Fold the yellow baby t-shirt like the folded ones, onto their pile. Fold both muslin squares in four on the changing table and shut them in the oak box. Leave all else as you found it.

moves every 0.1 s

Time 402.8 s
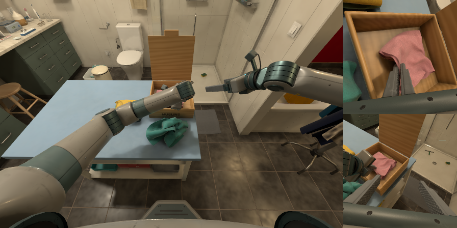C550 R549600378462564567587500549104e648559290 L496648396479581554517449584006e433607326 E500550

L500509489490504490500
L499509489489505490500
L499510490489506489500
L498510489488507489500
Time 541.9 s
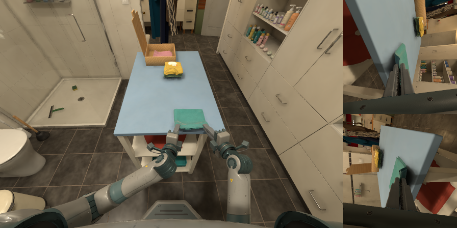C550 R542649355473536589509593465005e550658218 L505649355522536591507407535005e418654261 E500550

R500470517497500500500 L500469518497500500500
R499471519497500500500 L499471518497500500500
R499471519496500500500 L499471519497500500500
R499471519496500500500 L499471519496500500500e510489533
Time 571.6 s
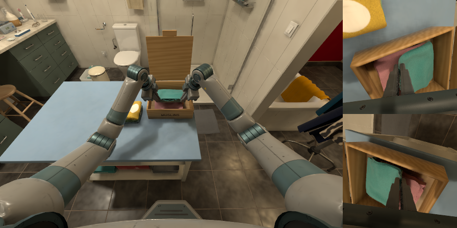C550 R513644397475591532509536407005e580618317 L476644396524591533507464593005e423626311 E500550

R500513486495500500500 L500513486495500500500
R500512487495500500500 L500512486495500500500
R500511487496500500500 L500511487496500500500
R500507491 L500507491497500500500
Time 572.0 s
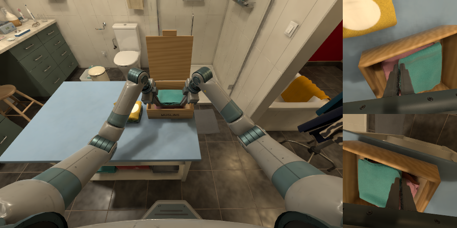C550 R513648393475593528509531405005e580619315 L476648392524593528507469595005e424628309 E500550

R500504494
hold
hold
hold
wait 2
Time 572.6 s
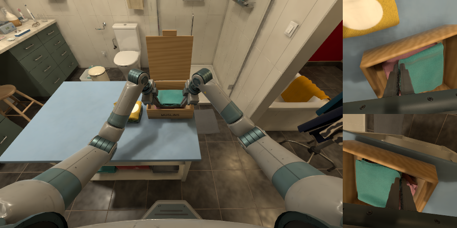C550 R513649392475593527509530405005e581620314 L476649391524593527507470595005e424628308 E500550

R500498499500500500510 L500499498500500500510
R500499499500500500504 L500499498500500500504
hold
R500499499500500500508 L500499499500500500505
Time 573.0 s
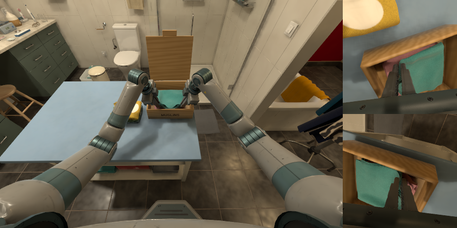C550 R513649392475593527509530405007e581620314 L476649391524593527507470595008e424628308 E500550

hold
hold
R499499499500500500507 L500499499500500500507
hold
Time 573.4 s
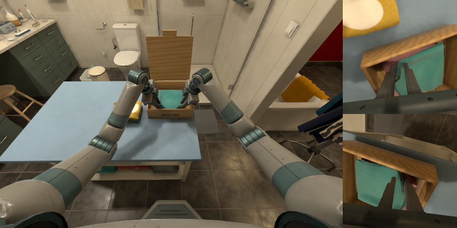C550 R513649392475593527509530405022e581620314 L476649391524593527507470595022e424628308 E500550

hold
hold
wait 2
R501497499500500500503 L499497499500500500503
R501490497 L499491497
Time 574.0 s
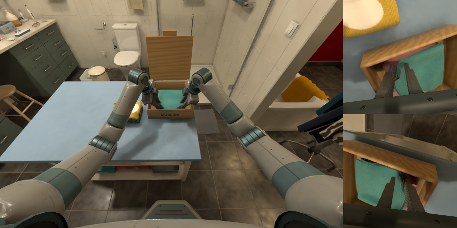C550 R513649392475593527509530405026e580620314 L476649391524593527507470595025e424628308 E500550

R502482495 L498483495
R502477494e509486508 L498477494
R503475493500500500506e514482510 L497475493501500500506e492490508
R504475493501500500500e514482509 L496475493e484487509
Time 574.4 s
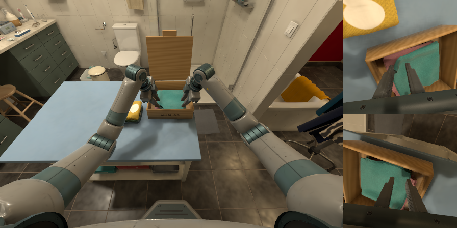C550 R513643390475593527509530405031e583617316 L476643390524593528507470595031e424627310 E500550

R505475492502500500504 L495475492502500500504e477485510
R505475492503499500500 L494475492502500500500e475483510
R505475492503500500505 L494474492503500500505e474482509
R506474493503500500500e513486505 L494475492503500500500e474481509
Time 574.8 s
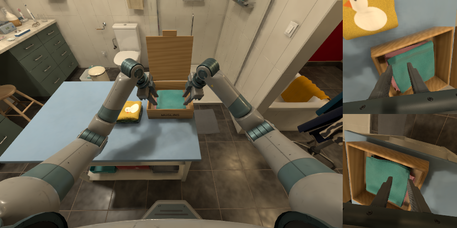C550 R515634388475592530509534406040e587614318 L474634387524592531507467594040e415622313 E500550

R505476493502500500500e516482507 L495476493503500499500e476482508
R504484495e514484506 L497484494e484487506
R502492496 L498491497
hold
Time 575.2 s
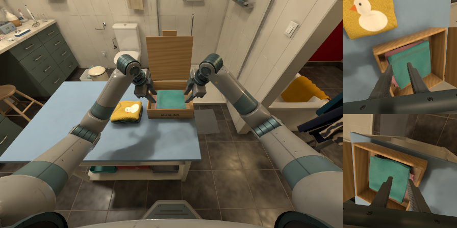C550 R517629387475591532509535407040e591609319 L473629386524591533507465593040e409617315 E500550

hold
hold
hold
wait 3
R498489506503496496506 L495497495501500500504e489496500
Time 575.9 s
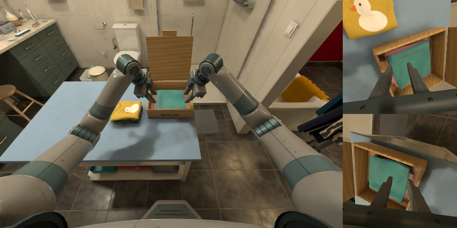C550 R517629386475592532509535407043e591609319 L473629386524591532507465593040e409617315 E500550

R495478513506491491511 L490496490501500500509e477491498
R492468519509488488500e493461526 L485494487502500500500e468487497
R491466520509487486506e494455526 L483494486502500500504e466485496
R491466521509487486500e492457524 L483494486502500500500e465484495
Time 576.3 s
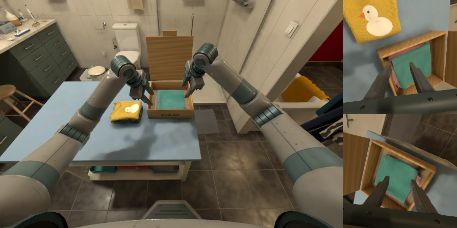C550 R515621392482591536524540412057e590598326 L469627383524591534506463593053e400614313 E500550

R492466521509487487506e487463521 L485493486502500500504e467484495
R492466521509487487500e485467519 L485494486502501500500e472489493
R492466521509488487505e485468517 L485494486502501500505e478494492
R492466521510488487500 L485494486
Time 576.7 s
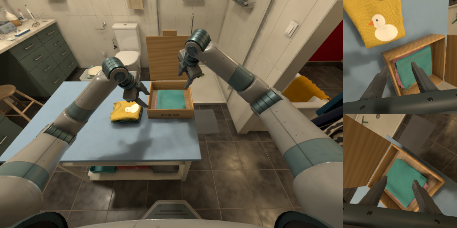C550 R511608400491589545546543422068e585586333 L463625378524590537507461592062e389609311 E500550

R491466520510487487506 L485493486502500500504
R492466521509487487500 L484494486502500500500
R491466521509487487506 L485494486502500500504
R491467522509488487500 L485494486502500500500
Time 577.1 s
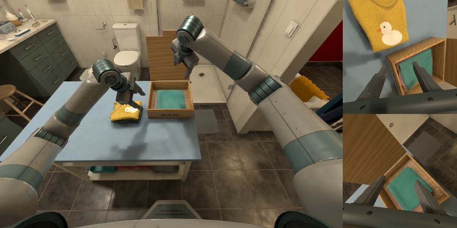C550 R508597408497585553563543435080e580575337 L457623373524589539507458591070e383609307 E500550

R491468522509488487503 L485494486502500500504
R491470523509487487500 L485495486502500500500
R491471524509487487504 L485496486502500500504
R492473526510487487500 L485496486503500500500
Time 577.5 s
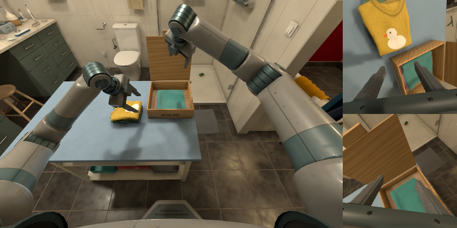C550 R505588415501580560577538448087e576566340 L453622369524588541507456590078e378609302 E500550

R491474526510487487503 L485496485503500500503
R491475526510487487500 L485497485503500500500
R491475527510487487504 L486497485503500500504
R491475527509488487500 L485497485503500500500
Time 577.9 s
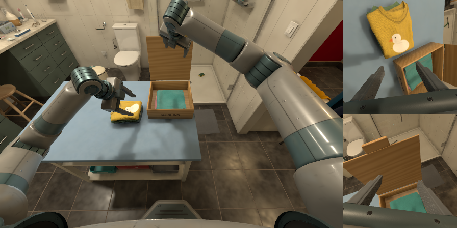C550 R502579426503571570590529467094e572558341 L447621364524586545507453588085e371609297 E500550

R490475527509488487503 L486497485503500500504
R490475527509487487500 L485497486
R490475526509487487503 L486497485503500500503
R491475526510487487500 L486497485
